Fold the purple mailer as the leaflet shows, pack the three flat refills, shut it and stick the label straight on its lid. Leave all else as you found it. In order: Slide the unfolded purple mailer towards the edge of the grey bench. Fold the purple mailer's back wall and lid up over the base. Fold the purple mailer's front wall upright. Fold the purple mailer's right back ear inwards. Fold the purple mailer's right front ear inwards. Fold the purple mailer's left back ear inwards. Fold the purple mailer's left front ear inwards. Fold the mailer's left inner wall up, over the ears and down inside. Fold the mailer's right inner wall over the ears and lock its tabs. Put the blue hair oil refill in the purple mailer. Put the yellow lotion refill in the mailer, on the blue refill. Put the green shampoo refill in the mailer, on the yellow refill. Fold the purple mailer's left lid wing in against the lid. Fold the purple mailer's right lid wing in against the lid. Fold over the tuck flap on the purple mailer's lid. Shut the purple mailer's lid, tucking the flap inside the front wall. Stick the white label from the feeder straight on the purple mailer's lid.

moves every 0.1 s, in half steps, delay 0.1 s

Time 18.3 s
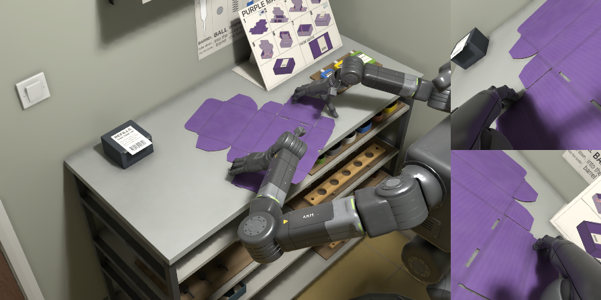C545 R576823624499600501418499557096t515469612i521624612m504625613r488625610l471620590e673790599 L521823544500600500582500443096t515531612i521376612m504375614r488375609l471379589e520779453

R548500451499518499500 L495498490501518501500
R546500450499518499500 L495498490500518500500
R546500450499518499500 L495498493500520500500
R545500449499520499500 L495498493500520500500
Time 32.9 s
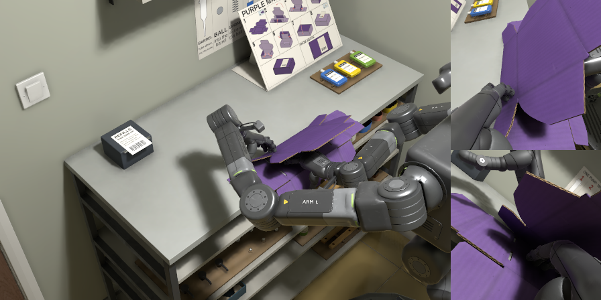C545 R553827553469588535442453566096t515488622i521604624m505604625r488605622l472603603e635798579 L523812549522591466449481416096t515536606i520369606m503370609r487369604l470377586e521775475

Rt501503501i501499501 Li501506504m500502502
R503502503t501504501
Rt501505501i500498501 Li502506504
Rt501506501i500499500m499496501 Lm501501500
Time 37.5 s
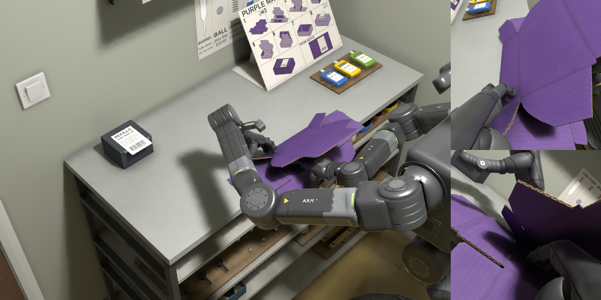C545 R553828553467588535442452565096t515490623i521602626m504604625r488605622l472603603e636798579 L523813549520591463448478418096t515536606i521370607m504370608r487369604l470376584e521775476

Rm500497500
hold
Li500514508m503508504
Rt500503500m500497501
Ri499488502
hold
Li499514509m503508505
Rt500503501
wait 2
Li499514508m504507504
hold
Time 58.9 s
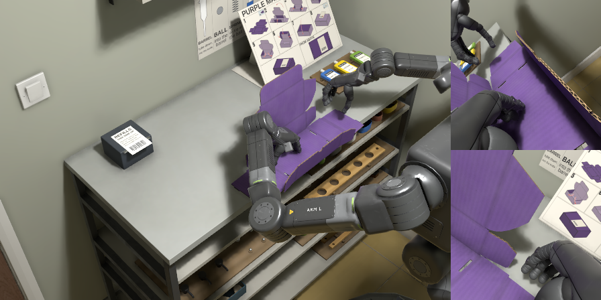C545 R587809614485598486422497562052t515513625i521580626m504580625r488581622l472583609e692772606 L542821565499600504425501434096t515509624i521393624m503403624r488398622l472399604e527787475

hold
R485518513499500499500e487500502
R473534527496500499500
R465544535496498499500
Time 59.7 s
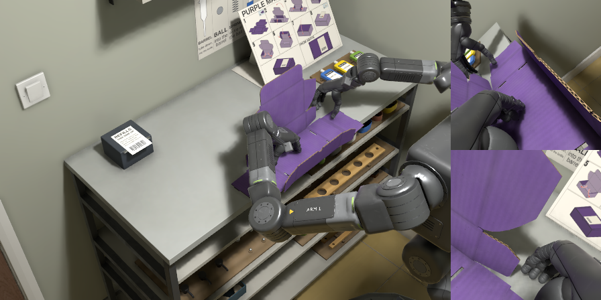C545 R577818616486597482421500562052t515513625i521580626m504580625r488581622l472583609e681776606 L542821565499600504425501434096t515509624i521393624m504404624r488398622l472399604e527787475

R522498411500514500500
R528498408500518500500
R505500409500518500500e484518494
R474502419499514499500
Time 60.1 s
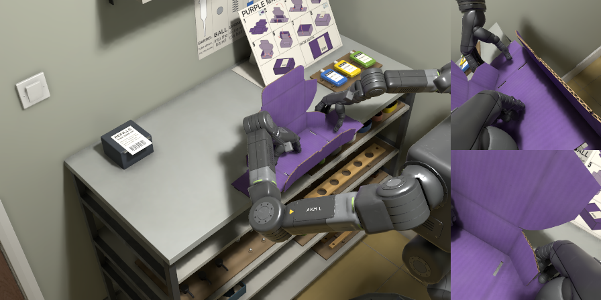C545 R580818598484597484429499570053t515513625i521582626m504580625r488581622l472583609e682780604 L542821565499600504425501434096t515509624i521393624m503404624r488398622l472399604e527787475

R454502432499512499500i501497500
R441500448500518500500
R439500463500528500500
R443498482500530500500
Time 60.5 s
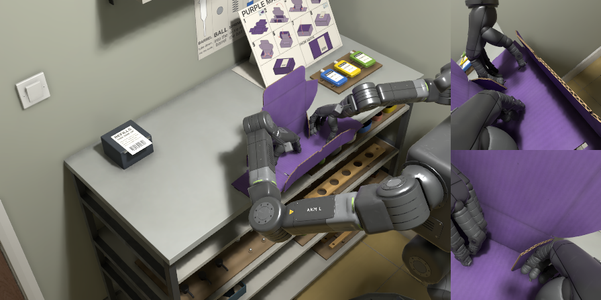C545 R568818586481597487442500581051t515513625i521579626m504580625r488581622l472583609e667785601 L542821565499600504425502434096t515509624i521393624m503403624r488398622l472399604e527787475

R450500500500526500500
R468500508501516499500
hold
R497500503500502500500i500501500
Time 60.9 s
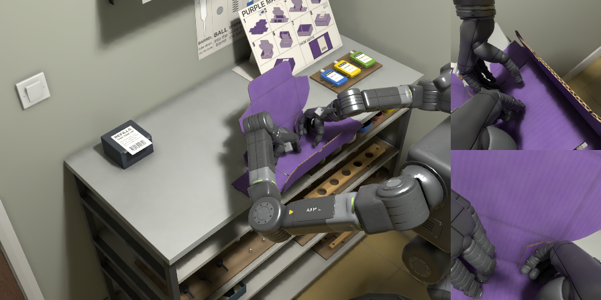C545 R563818587481597489450500587051t515513625i521579626m504580625r488581622l472583609e657787598 L542821565499600504425501434096t515508624i521393624m503403624r488398622l472399604e527787475

R503500503500498500500i500502500
R518500498500484500500e529492513
R538500497500472500500e556486522
R559500519500470500500i499501500
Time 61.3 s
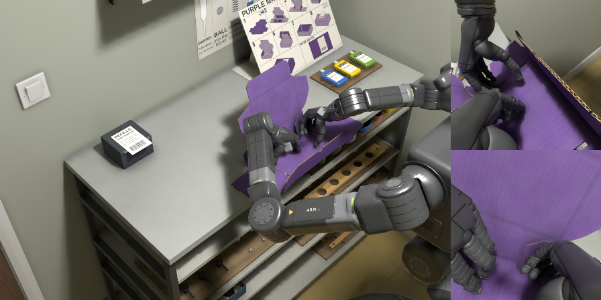C545 R566818586482597488442499581052t515513625i521580625m504580625r488581622l472583609e663785600 L542821565499600504425501434095t515508624i521393624m503403624r488398622l472399604e527787475

R571500544499474499500
R577500564497482500500
R580502569499488501500
R586504566500494500500
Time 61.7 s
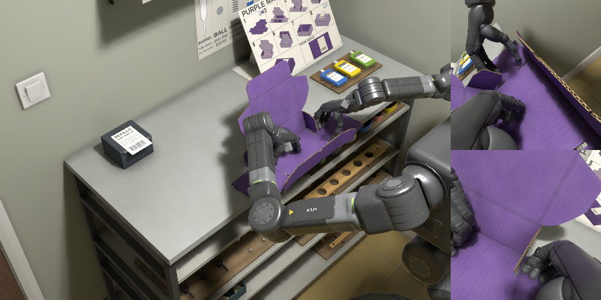C545 R581818597483597485431500572052t515513625i520580625m504580625r488581622l472583609e684781604 L542821565499600504425501434096t515508624i521393624m503403624r488398622l472399604e527787475

R590502553e603462498
R588502514e593464491
R577502470e576474486
R536502438i501500500
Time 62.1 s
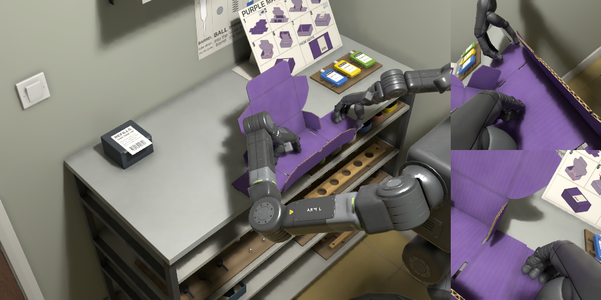C545 R600819599483597485430499572052t515513625i520580625m504580625r488581622l472583609e703774602 L542821565499600504425501434096t515509624i521393624m503403624r488398622l472399604e527787475

R490500431
R453500448
R434500480
R421500517
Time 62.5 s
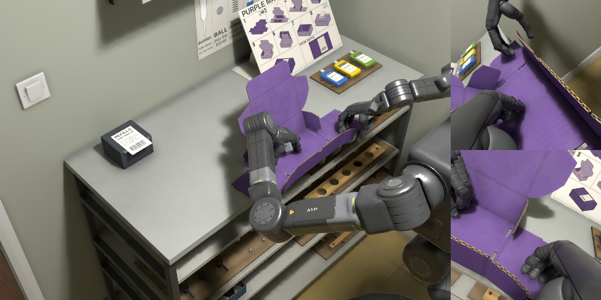C545 R591819590484597485430500572052t515513625i521580626m504580625r488581622l472583609e694779603 L542821565499600504425502434096t514509624i521393624m503403624r488398622l472399604e527787475

R414500540
R413500526e418508506
R419500493t501502500
R428500463t501504500
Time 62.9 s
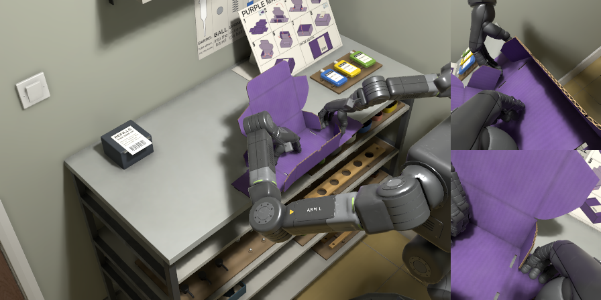C545 R575819593484597484430500572054t513511624i521580625m504580625r488581622l472583609e678782604 L542821565499600504425502434096t515509624i521393624m503403624r488398622l472399604e527787475

R443498447t502502500i500499500
R465500440t502506500i500497500m500499500
R487500444t502505500
R497500465i500499500
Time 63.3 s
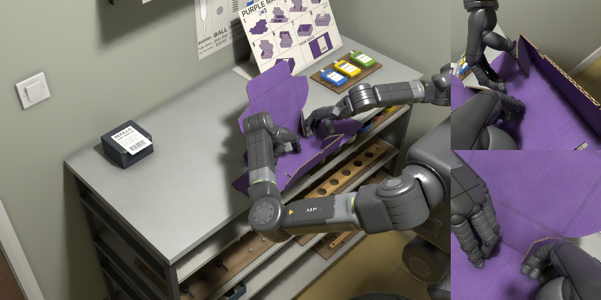C545 R569819582484597485430500572045t515518624i521577625m504579625r488581622l472583609e667785601 L542821565499600504425502434096t515509624i521393624m503403624r488398622l472399604e527787475

R501500487t501500500i500501500
hold
R502502507t500497500
R505500530i500501500m500501500
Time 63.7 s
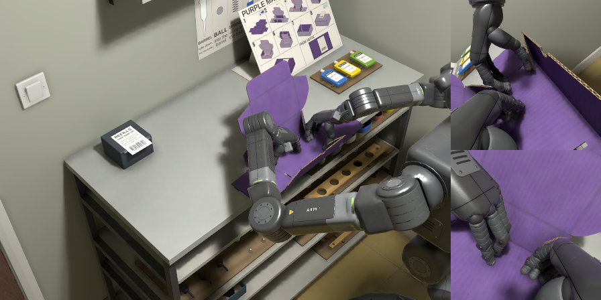C545 R569819582484597485430500572046t515517624i521578625m504579625r488581622l472583609e667786601 L542821565499600504425502434096t515508624i521393624m503403624r488398622l472399604e527787475

R515500557t500497500
R540500578e563474517
R559500574
R547500549i500501500
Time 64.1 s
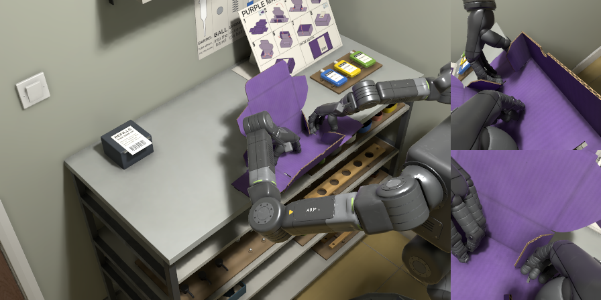C545 R576819594484597485431500572049t515515624i521579625m504580625r488581622l472583609e678782604 L542821565499600504425501434095t515508624i521393624m504403624r488398622l472399604e527787475

R519500518t500498500i500501500
hold
R497498500
hold
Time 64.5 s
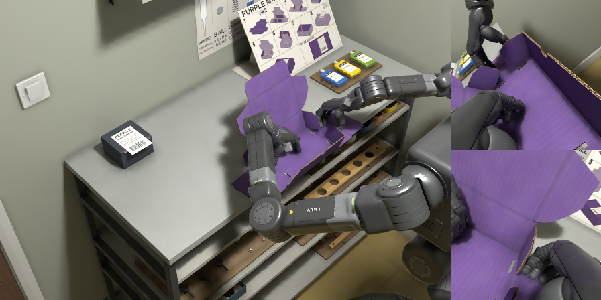C545 R579819596484597485430500572051t515513624i521580625m504580625r488581622l472583609e681781604 L542821565499600504425502434096t515509624i521393624m503403624r488398622l472399604e527787475

hold
hold
R500500503
hold
hold
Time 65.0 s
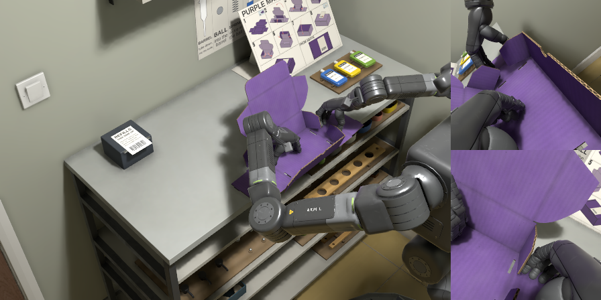C545 R579819596484597485430500572051t515513624i521580625m504580625r488581622l472583609e681781604 L542821565499600504425502434096t515509624i521393624m503403624r488398622l472399604e527787475

hold
R500454503 L496494472492492500500t500493502i500502501m501498502r500501500l500501500
R502412504500498500500i500501500m500501500 L491464448490482499500t500487502i500504501m501502502r500504500l500503502
R499400501503490500500 L482456437491474497500t501481501i500507502m501507501
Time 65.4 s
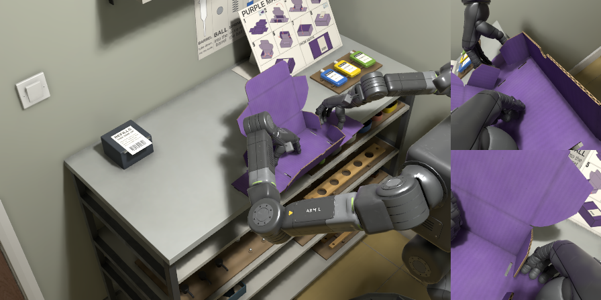C545 R579808598484597484430500571052t515513624i521580625m504580625r488581622l472583609e681778605 L541817559499600500431499428084t515499626i521397625m504403626r488400621l472401605e525786471

R495422490503480500500t500499500i500502500m500502500r500501500l500501500 L475466439493470493500t501482500i500507502m500509500r500505500l500504502
R491452486506470500500 L472482442491468492500t500509498i500503500m500501500r500502500l500495497
R487476485506462500500t500498500i500502500r500502500l500502500 L470486447493468493500t500510499i500504500m500501500r500505500l500498499
R484492485507460501500m500501500 L470490450494466492500l500501501
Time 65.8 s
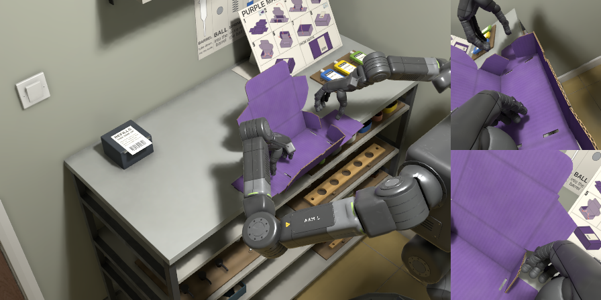C545 R577800595487598485418498557054t515512624i521582625m504582625r488582622l472584609e679772607 L536813549504600496446499416078t515498625i521403626m504407626r488404621l472399604e522785458

R484496485507460501500t500498500i500502500m500502500r500502500l500502500e494490503 L470492453494464492500t500500499i500503500m500503500r500505500
R485496484507460501500e492488503 L471494454494464492500i500503500r500504500l500505502
R485496484507460501500t500498500m500502500r500502500l500501500 L473494461495464493500t500498500i500505500m500504500r500505500l500504502
R485498484507460501500 L473498467498462493500t500496500i500503500l500505502
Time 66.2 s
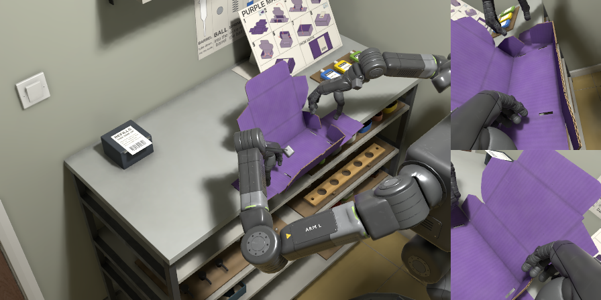C545 R574799592491599487405495531058t515511624i521584625m504584625r488584622l472586609e677771608 L530812540511599494469498405074t515497624i521407626m504411626r488410621l473407608e522783446

R487496485507460501500t500498500i500502500m500501500r500502500l500502500 L473498470498460493500t500496500i500503500m500504500r500504500l500505502
R487496485507460501500m500501500 L475500474498460493500t500497500i500503500
R485496484507460501500t500498500i500502500m500502500r500502500l501501500 L477502478500460494500t500496500m500504500r500503500l500505501
R485496484507460501500r500501500l501501500 L475502483500462494500t500496500i501503500
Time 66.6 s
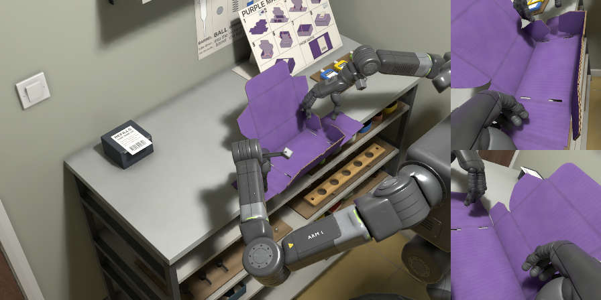C545 R570799589494599490400494500062t515508624i521586625m504586625r487586622l472588609e673770608 L524813535517598498500498400064t515492625i521411626m504416626r488415621l473414610e522782437

R485496484507460501500t500498500i500501500m500502500r500501500 L473504485500462494500i501503500m500503500r499503500l499503500
R487496485507460501500r500501500l500501500 L473504494500460494500t500497500i500503500
R487496485507460501500t500498500i500502500m500502500r500502500l500501500 L472506501500460494500t500497500i500503500m500502500r500503500l500502499
R487496485507460501500m500501500 L469508515501460496500i500503500
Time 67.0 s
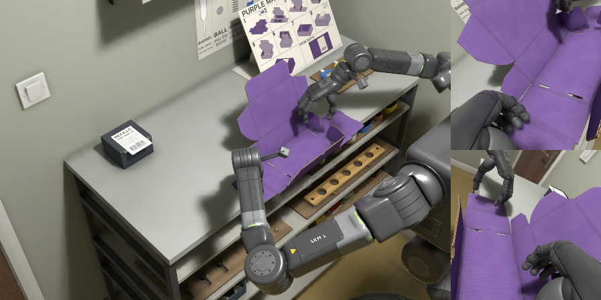C545 R567798586496600494404494471066t515506624i521587625m504588625r487588622l473590609e667770607 L518814534522598504527497404057t515488625i521415626m504418626r487418621l473417609e523781433

R485496484507460501500t500498500i500502500m500502500r500502500l500501500 L464512530500460497500t500498500i500503500m500502500r500502500l500501500
R487498485507460498500m500501500 L461514543501460499500i500504500
R487500485507460498500t500498500i500502500m500502500r500502500l500502499 L459514547501464499500t500495499i500502499m500502499
R488506483507460501500m500501500r500501500 L476508532500476500500t500490499i500504499m500503499
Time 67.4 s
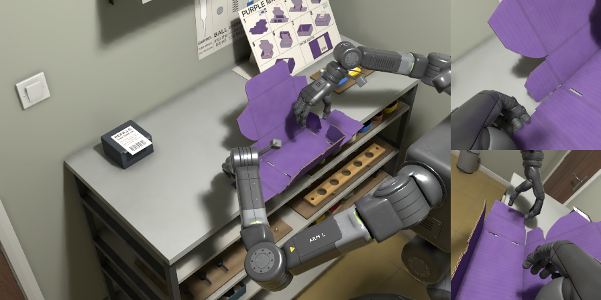C545 R564798584498600497414496448069t514505624i521589625m504589625r487590622l473590609e659769606 L511817542522597509549497413052t515486624i521419626m504420625r487419621l473417609e524785440

R488516483507462501500 Lt500501500i500501500m499500500
R491542486506470500500 L503496500m500499500
R494570489504478501500l499503499
R498584496e497534489 Lt500502500m500499500
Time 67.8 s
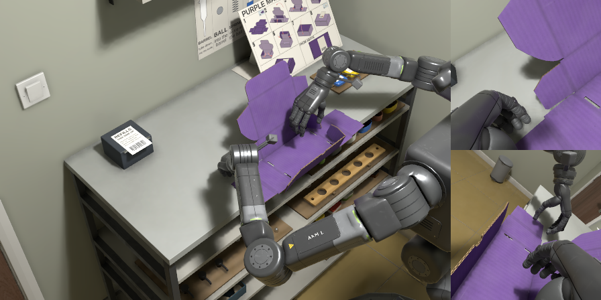C545 R562809581497600501429498430070t514504624i521590625m504589625r487590622l473589609e654773603 L509817543521597510553497415052t515487624i521420625m504420625r487419621l473417609e524785441

R501582499
R504564501500500500500
R503546500
R503532500
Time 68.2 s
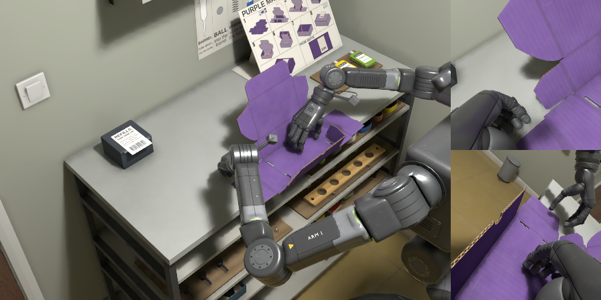C545 R561820581497600501429498429072t515503624i521590625m504589625r487590622l473590609e655779601 L509817543521597510553497415052t515487624i521420625m504420625r487419621l473417609e524786441

R503532500
R504534501t500502500
hold
Rt501504501
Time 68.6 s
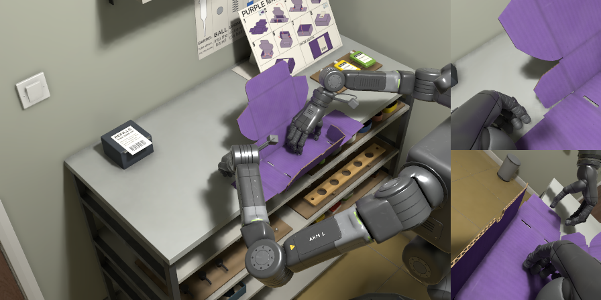C545 R561820581497600501429499429073t514501624i521589625m504589625r487590622l473590609e654779601 L510817543521597510553497415052t515487624i521420625m504420625r487419621l473417609e524786442

Rt501505501i499501500
Rm500502500 L499500504
Rt501506501 L495504520501496501500
Rt501507501 L489510547504488504500e499508537
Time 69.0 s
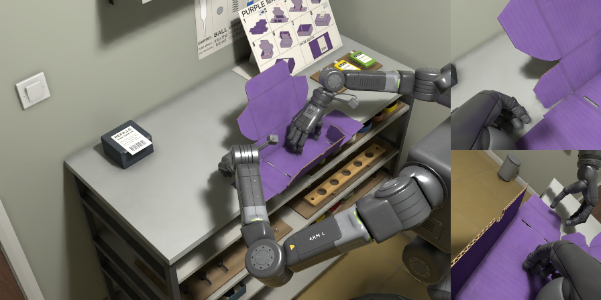C545 R561820581497600502429499429073t514501624i521589625m504589625r487590622l473590609e654779601 L509817544521597511554498416052t515487624i521420625m504420625r487419621l473417609e524786442

Rm500501501 L505510565504488504500e502514554
Rt502508501 L537506567500492503500
L567502537499494501500
Rt502509501 L585500491500488500500
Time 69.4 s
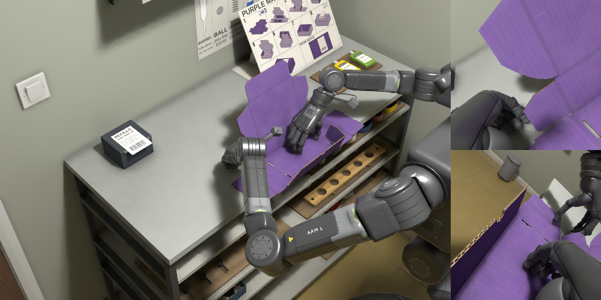C545 R561820581497600502429499429073t515501624i521590625m505590625r487590622l473590609e654779601 L516819555518597513559500420052t515487624i521420626m504420625r487419621l473417609e525789452

Rm499501501 L589500468500482500500
Rt501509501 L591500481500480500500
Rt501510501m499500501 L585500511500484500500
L574502535499490499500
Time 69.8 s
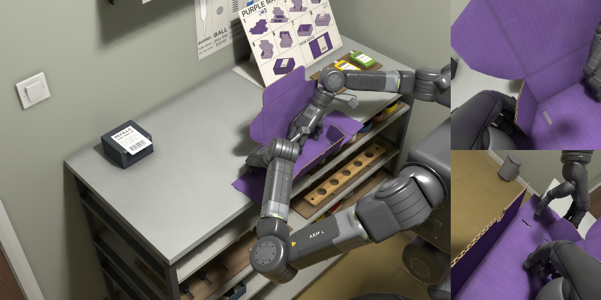C545 R561820581497600502429499429073t514502624i521590625m504590625r487590622l473590609e654779601 L535818552516597517570501429053t515487624i521418626m504420625r487419621l473417609e528795452

Rt502511501 L561502551499488499500i500502500
L548500560499478499500i500502500
Rt502512501 L531500561500470500500
L509500558500470500500
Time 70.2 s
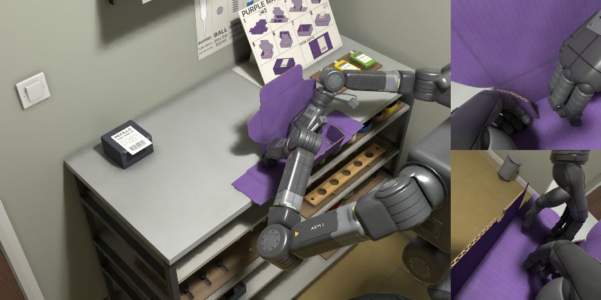C545 R561820581497600502429499429073t514502624i521590625m504591625r487590622l473591609e654779601 L543818562514597518579500439052t515487624i521421626m504420625r487419621l473417609e534800467

Rt502508500i500499500 L495500544499478501500
Rt501508500i500496500m500498500 L491500524
Rt501509500i500495500m500497500 L495502509500496500500
Li500499500
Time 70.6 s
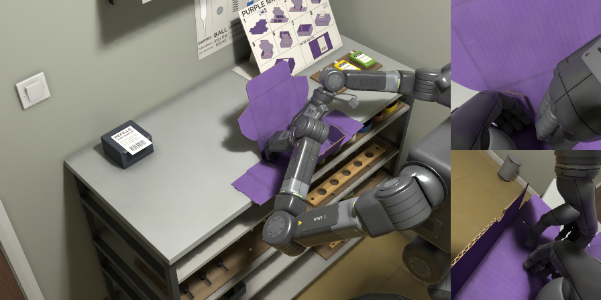C545 R561820581497600502429499429073t515501624i521590625m504590625r487590622l473591609e654779601 L543818568511597520585501447051t515487624i521421626m504420625r487419621l473417609e536800474

R506532503t501508501i500497500 L500502492499508499500e488494483
Rt501507501i500498501 L503500473499524499500
Rt501506501m500499501 L491500454500530500500
Rt501505500i500499500m500499500 L466500436500528500500
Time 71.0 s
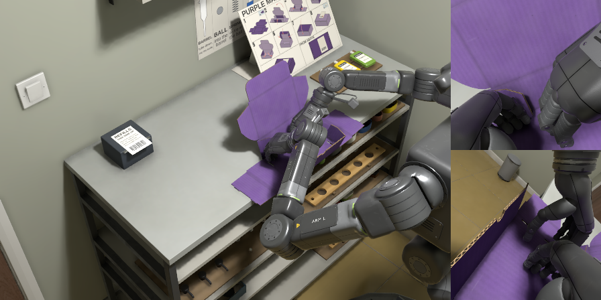C545 R561820581497600502429499429073t515501624i521590626m504590625r487590622l473591609e654779601 L542819561514597517576500435052t515487624i521421625m504420625r487419621l473417609e533799467

Rt500504501 L442502427500522500500i501499500
Rt501505501 L431500425500516500500
L429502421
Rt501505501 L433504416499504499500e485456390
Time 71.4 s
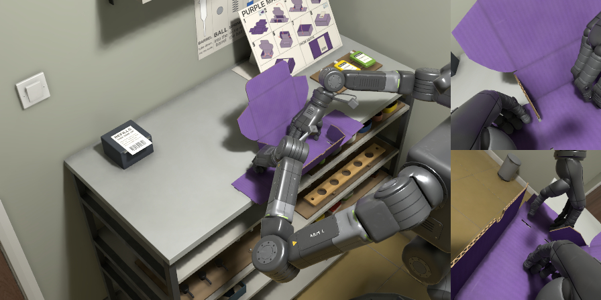C545 R561820580497600502429499429073t514501624i521589625m504589625r487590622l473591609e654779601 L531819547515598516570501428052t515487624i522420626m504420625r487419621l473417609e528794446

L460504414i499500500
Rt501504501 L505502415
L547500443
L570500486
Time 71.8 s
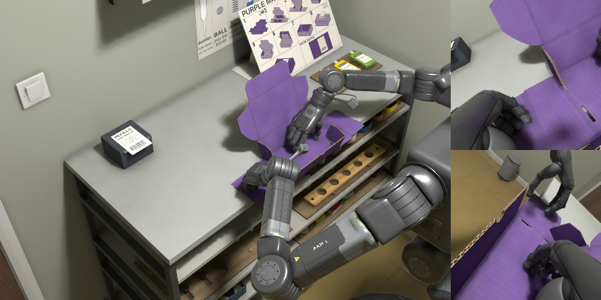C545 R561820580497600502429499429073t514500624i521589625m504589625r487590622l473591609e654779601 L531819530516597516569501428052t515487624i521420625m504420625r487419621l473417609e528787428

Rt501505500 L565500530
Rt501506501 L542500558
L504500575
Rt501505501 L469502586
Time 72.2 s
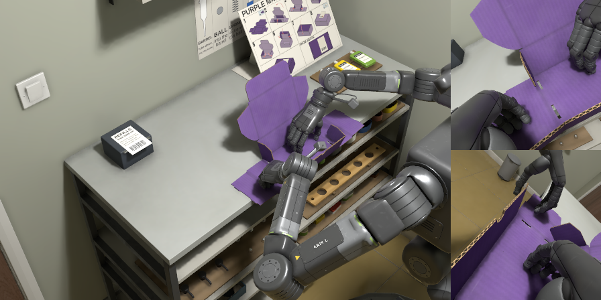C545 R561820580497600502429499429073t514501624i521589625m504590625r487590622l473591609e654779601 L537819541516598515569500428052t515487624i521420625m504420625r487419621l473417609e529794439

L467500589500500500500
Rt501507500i500498500 L493500587t500499500
Ri500498501 L527500577t501497500
L548500566t502496500e514514573
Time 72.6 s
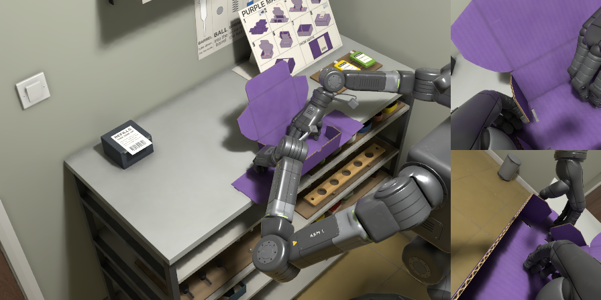C545 R561820580497600502429499429073t514501624i521589625m504589625r487590622l473591609e654779601 L536819555516597515569500428054t513489624i520420625m504420625r487419621l473417609e530797456

Rt501506501i500499501 L558500546t502495500i500502500m500501500e515512557
L560500523t502494500i501503500m500502500
Rt501504501i500499500 L546500507t501497500i501502500m500501500
L524500501
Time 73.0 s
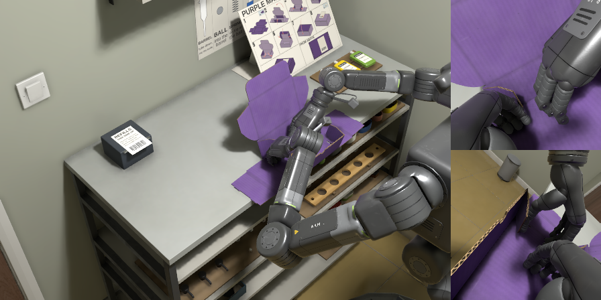C545 R561820581497600502429499429073t514501624i521590625m504589625r487590622l473591609e654779601 L548819561516597516569500428045t514482624i521423626m504421625r487419621l473417609e532799465

Lt501502500i500499500
hold
L483502501t501503500i500498500m500499500
L456502495
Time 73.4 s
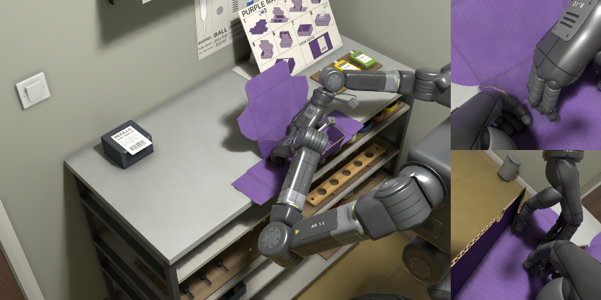C545 R561820581497600502429499429073t514501624i521589625m504589625r487590622l473591609e654779601 L548819560516597516569500428047t515483624i521422625m504421625r487419621l473417609e532799465

Rt501504500 L431502477
L413502450t500502500
L434500447
Ri500499500 L465498470t500502500i500499500
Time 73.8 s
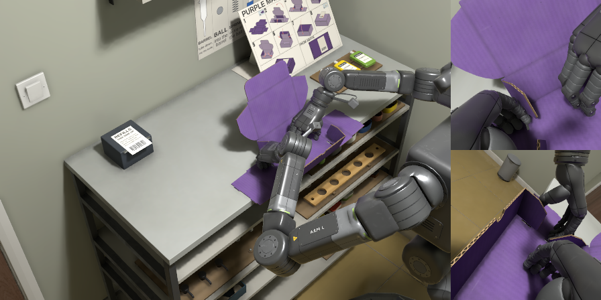C545 R561820581497600502429499429073t515501624i521590625m504589625r487590622l473591609e654779601 L534819552516597516569500428050t515485624i521421625m504420625r487419621l473417609e529796453

L490500493
hold
hold
hold
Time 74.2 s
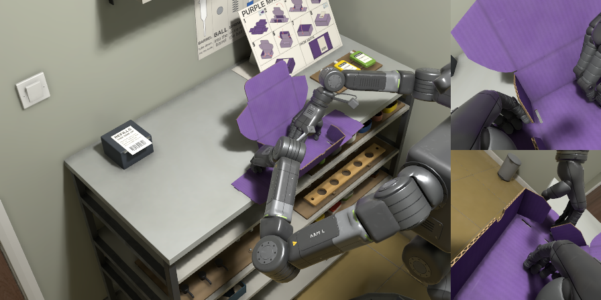C545 R561820581497600502429499429073t514502624i521590625m504589625r487590622l473591609e654779601 L533819551516597516569500428051t515486624i521420625m504420625r487419621l473417609e528795451

hold
L497502503
L496502504
hold
L497502503
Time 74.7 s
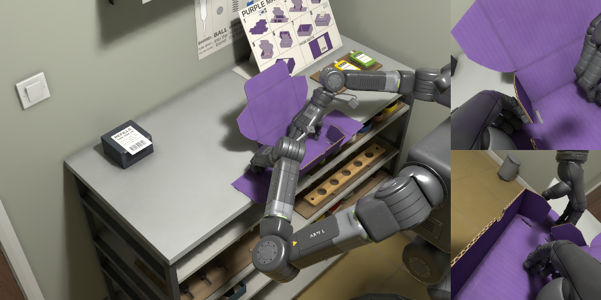C545 R561820581497600502429499429073t514502624i521590625m504589625r487590622l473591609e654779601 L532819552516597516569500428051t515486624i521420625m504420625r487420621l473417609e528795451

hold
Lm500499500
Lt500502501i500498500m500497501r500498500l500498500
L490496493497504503500m501496501r500497500
L477490484493510505500t500502500r500497500
L468486479490514507500t500503500i500497500m500495500r500496500l500497500
L471486476492516509500t500502500m500498500r500498500l500498500
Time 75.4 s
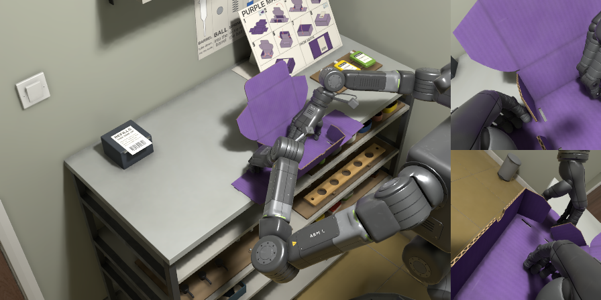C545 R561820581497600502429499429073t515502624i521590625m504589625r487590622l473591609e654779601 L529818548513598511565500424057t515489625i521418625m505416626r487416621l472414609e527792449

L492494449499520516500t500503500i500497500m499498500r500498500l500498500
L520502420508524521500i500498500r500498500l500499500e500468388
L536508400514526524500t500503500i500497500m500498500r500498500l500498500
L539508397515526525500r500498500l500498499
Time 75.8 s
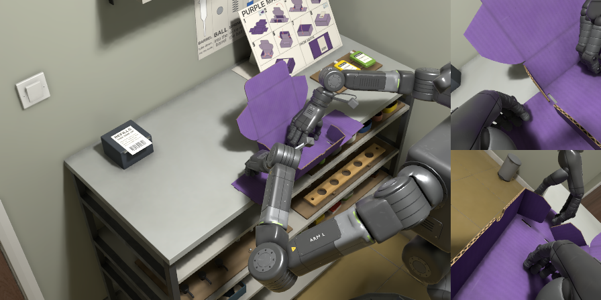C545 R561820581497600502429499429073t515502624i521590625m504589625r487590622l473591609e654779601 L530818534502599514552511415063t515492625i521414626m504414626r487413621l472411609e526786430

L541512399516524523500t500503500i500497500m500498500r500497500l500498499
L540520409518520522500t500503500m500497500l500497499
L538536432522512518500t500504500i500497500m500496500r500497500l499495498
L534552455525504515500
